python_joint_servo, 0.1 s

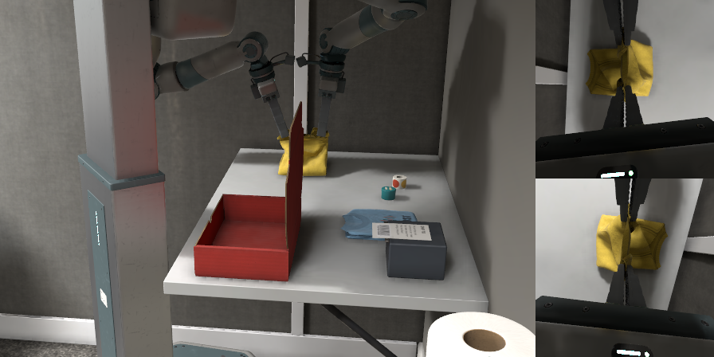R joints 76 2 -113 85 80 -59 -55, 512 112 115, -5 13 -99, 62 78 7, 4. L joints 2 28 -33 130 17 -96 17, 423 171 111, 32 -11 -94, -45 -89 -4, 5. Torso joints 900. Base. Camera -585 -1430 634, 48 81 -33, 86 -51 0
right.servo_j([1.320, 0.038, -1.971, 1.483, 1.397, -1.026, -0.957])
right.gripper.move(0.004)
left.servo_j([0.029, 0.487, -0.579, 2.275, 0.303, -1.668, 0.303])
left.gripper.move(0.005)
torso.move(0.900)
base.move(0.000, 0.000, 0.000)

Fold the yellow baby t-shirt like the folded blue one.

right.servo_j([1.303, -0.002, -1.962, 1.399, 1.420, -1.028, -1.005])
right.gripper.move(0.007)
left.servo_j([0.058, 0.512, -0.559, 2.231, 0.364, -1.657, 0.266])
left.gripper.move(0.000)
